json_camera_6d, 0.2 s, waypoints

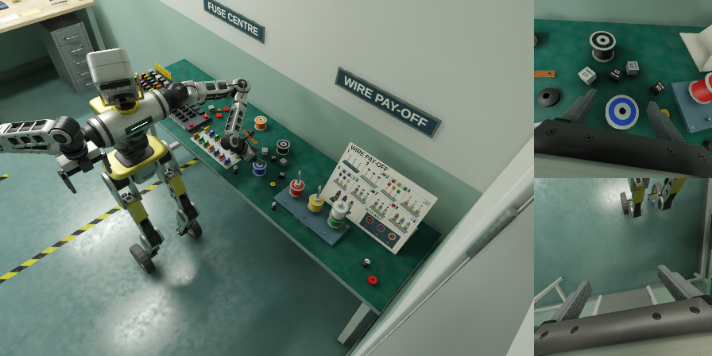R -561 4 1111, -4 64 76, 71 -52 48, 110. L -37 -104 1673, 61 24 75, 42 70 -57, 84. Base. Camera 1315, 4 -64 -77
{"right": {"position": [-0.561, 0.004, 1.111], "rotation": [-0.706, -0.560, 0.433, 0.707, -0.521, 0.478], "gripper": 0.110}, "left": {"position": [-0.037, -0.104, 1.673], "rotation": [0.670, -0.668, -0.324, 0.424, 0.703, -0.571], "gripper": 0.084}, "base": [0.000, 0.000, 0.000]}

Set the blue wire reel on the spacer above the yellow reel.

{"right": {"position": [-0.561, 0.005, 1.111], "rotation": [-0.706, -0.562, 0.431, 0.707, -0.521, 0.478], "gripper": 0.110}, "left": {"position": [-0.036, -0.104, 1.672], "rotation": [0.670, -0.667, -0.324, 0.425, 0.704, -0.569], "gripper": 0.084}, "base": [0.002, 0.000, 0.000]}
